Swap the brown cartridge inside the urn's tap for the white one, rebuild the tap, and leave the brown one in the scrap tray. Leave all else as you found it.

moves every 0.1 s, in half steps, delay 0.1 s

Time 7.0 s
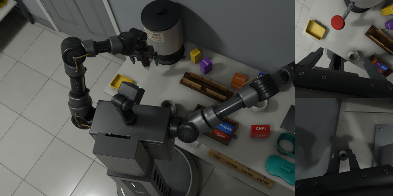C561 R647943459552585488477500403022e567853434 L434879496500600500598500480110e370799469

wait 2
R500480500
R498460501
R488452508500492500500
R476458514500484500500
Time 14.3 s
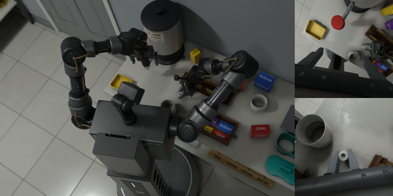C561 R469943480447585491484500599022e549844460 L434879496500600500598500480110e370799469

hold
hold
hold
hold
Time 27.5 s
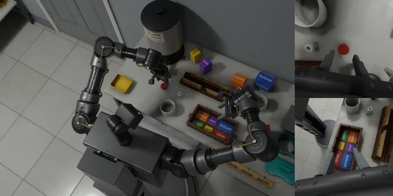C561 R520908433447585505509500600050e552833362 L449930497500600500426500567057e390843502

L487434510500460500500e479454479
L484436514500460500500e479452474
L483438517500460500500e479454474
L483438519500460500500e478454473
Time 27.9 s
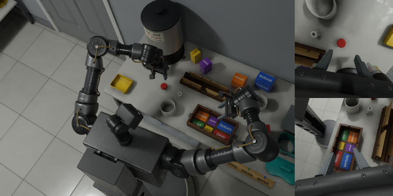C561 R520908433447585505509500600050e552833362 L447917499500600500410500544060e385833497

L479438521500460500500e478458473
L478440524500460500500e478464477
L476442524500460500500e480466476
L473444528500460500500e481464474
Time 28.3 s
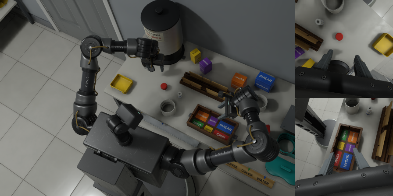C561 R520908433447585505509500600050e552833362 L443905503500600500402500518060e381825492

L470446530500460500500e480468476
L468450531500462500500e482474480
L465456534500462500500e484474476
L463460539500460500500e484478481
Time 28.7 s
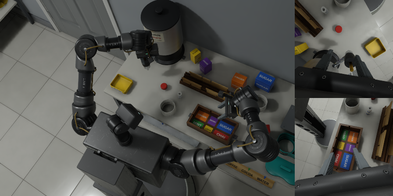C561 R520908433447585505509500600050e553833362 L437894508500600500400500490060e376818487

L464478537500462500500e486490493
L471502531500466500500e484506512
L479536521500474500500
L490566511
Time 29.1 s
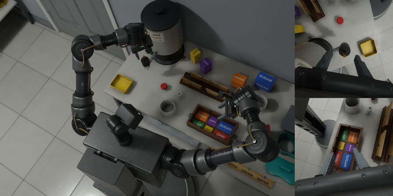C561 R520908433447585505509500600050e552833362 L431889515500600500406500465060e373816486

L497578504
L498574501
L500556500500500500500
L499540498
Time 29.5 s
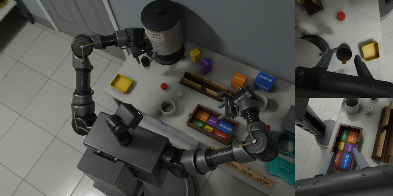C561 R520908433447585505509500600050e552833362 L429903517500600500408500460060e370823493

L499524498
hold
hold
hold
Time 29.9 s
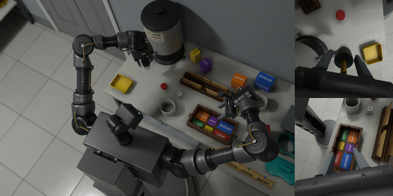C561 R520908433447585505509500600050e552833362 L429909517500600500409500459060e370827496

L500498500500500500460
L500500500500500500460
L500500500500500500460
hold
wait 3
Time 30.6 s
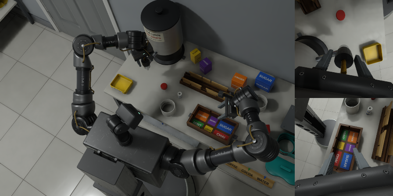C561 R520908433447585505509500600050e552833362 L429909517500600500409500460060e370826496

L500500500500500500460
L500500500500500500490
L500500500500500500490
L500500500500500500490
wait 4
L500500500500458500500
L500500500500414500500e502510508
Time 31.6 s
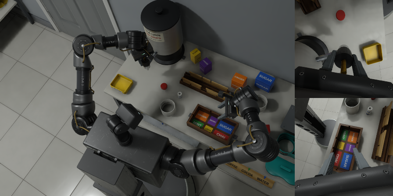C561 R520908433447585505509500600050e552833362 L429909517500600500409500460042e370826496

L500500500500388500500
L500500500500386500500e502500499
L500500500500386500500
L500500500500386500500e502494495
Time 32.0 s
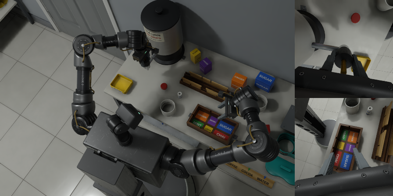C561 R520908433447585505509500600050e552833362 L429909517500600500451500413042e370828498

L500500500500386500500
L500500500500386500500e501500502
L500500500500388500500e500498500
L499500498500388500500
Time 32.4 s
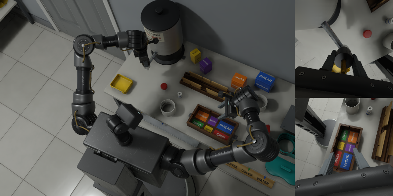C561 R520908433447585505509500600050e552833362 L429908517500600500527500404042e370828498

L499500498500386500500e499510507
L499500498500392500511e500500500
L499500498500428500500
hold
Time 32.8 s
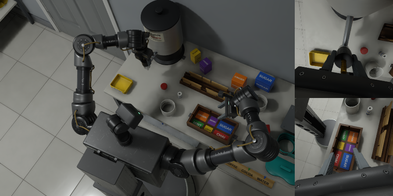C561 R520908433447585505509500600050e553833362 L429908517500600500581500441042e370829498

L500500500500494500500
L501500502500508500500
L500498500500546500500e502490490
L500498500500590500500
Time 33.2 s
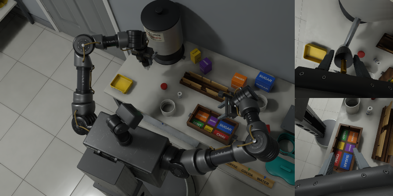C561 R520908433447585505509500600050e553833362 L429908517500600500592500460053e370828498

L499498498500616500500e502478481
L500500500500620500500
L500500500500620500500
L500502500500622500500
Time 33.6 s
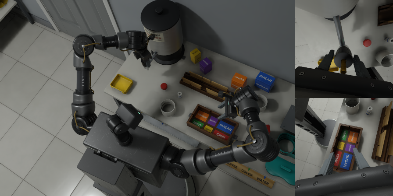C561 R520908433447585505509500600050e552833362 L429908517500600500545500411053e371825495

L500500500500624500500e501494493
L498500501500622500500e498502501
L498500501500622500500
L500500500500620500500e499502503
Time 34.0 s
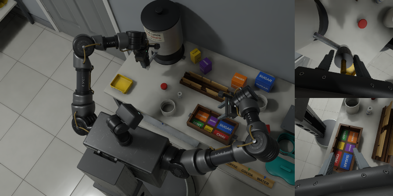C561 R520908433447585505509500600050e552833362 L429908517500600500474500404053e371823493

L500500500500622500500
L500500500500622500500e501502502
L500500500500622500500
L500500500500614500500e500500500
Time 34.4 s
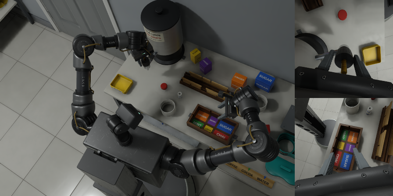C561 R520908433447585505509500600050e552833362 L429908517500600500411500454053e371823493

L497500499500576500500
hold
L498500501500506500500
L500500500500500500480
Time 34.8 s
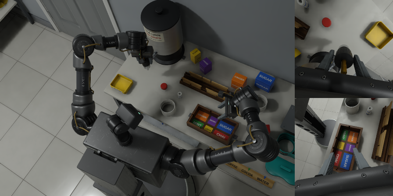C561 R520908433447585505509500600050e552833362 L429909517500600500401500517053e371823493

hold
hold
L500500500
L500500500500492500500
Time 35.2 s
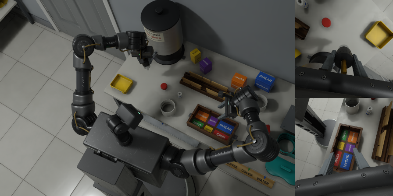C561 R520908433447585505509500600050e552833362 L429909517500600500401500517043e371823493

L500500500500454500500
L500500500500410500500
L500500500500386500500
L500500500500380500500
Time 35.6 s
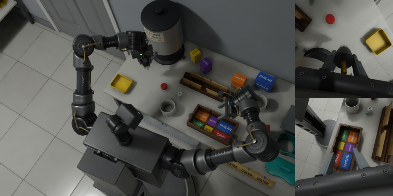C561 R520908433447585505509500600050e552833362 L429909517500600500400500498043e371825495

L500500500500378500500e498516514
L500500500500376500500e500506504
L500500500500378500500e500502500
L500500500500380500500e501498497
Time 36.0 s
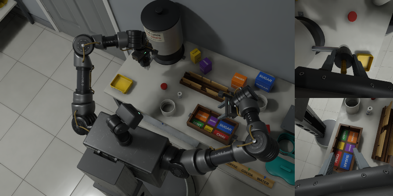C561 R520908433447585505509500600050e552833362 L429908517500600500433500425043e370828497

L500500500500380500500e500498500
L500500500500378500500e501500502
L500500500500378500500e500500500
L500500500500378500500
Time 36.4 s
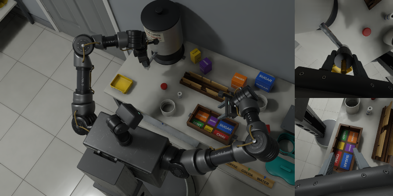C561 R520908433447585505509500600050e552833362 L429908517500600500520500402043e370828497

L500500500500378500500e500506504
L500500500500386500510e500498500
L500500500500424500500
hold
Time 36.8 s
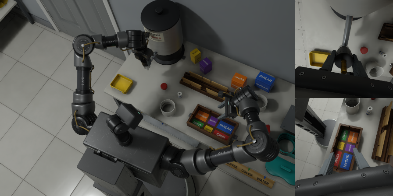C561 R520908433447585505509500600050e552833362 L429908517500600500580500440043e370828498

L500500500500494500500
hold
hold
L499498498500546500500
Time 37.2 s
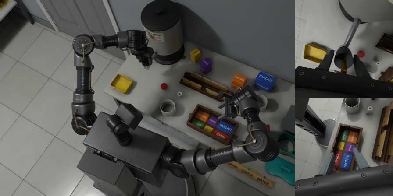C561 R520908433447585505509500600050e553833362 L429908517500600500592500460053e370828498

L500500500500592500500e502484486
L500500500500618500500
L500500500500620500500
L500498500500620500500e505480482
